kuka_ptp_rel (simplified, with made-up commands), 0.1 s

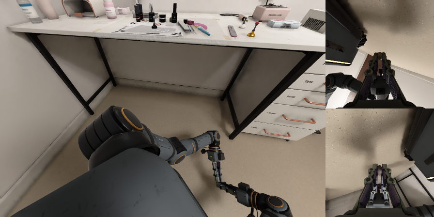R joints 7 -4 78 36 -96 -67, 410 -41 148, -19 64 -75, -89 21 41, 12. L joints 26 -6 43 46 -99 -92, 422 -8 158, -43 -74 -52, 88 -22 -41, 10. Torso joints 148. Camera 96 66 880, 36 56 -75, 83 -55 0

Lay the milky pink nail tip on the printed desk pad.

R: GRIP(25.6)
L: GRIP(7.5)
